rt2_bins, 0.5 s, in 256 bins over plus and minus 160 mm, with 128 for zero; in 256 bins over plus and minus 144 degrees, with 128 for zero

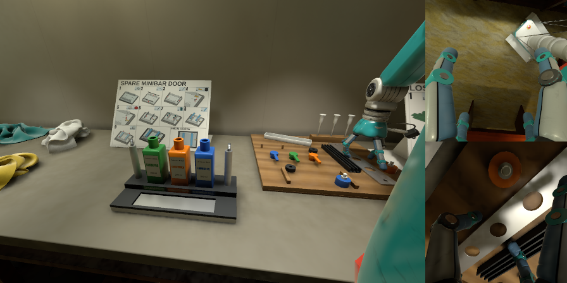R 136 -778 838, 1 0 -100, 79 61 1, 55, tips 0 -34 123, 95 0 110, 0 34 123, -94 0 110. L 346 300 1224, 0 0 -100, 0 -100 0, 126, tips 0 73 123, 73 0 123, 0 -73 123, -73 0 123. Base. Head -46 23. Camera 141 -66 1106, 64 -66 -39, -72 -70 0

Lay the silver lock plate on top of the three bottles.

0 135 133 128 128 128 128 144 128 128 128 128 128 128 128 128 128 128 128 128 128 128 128 128 128 128 0 128 128 128 128 128 128 128 128 128 128 128 128 128 128 128 128 128
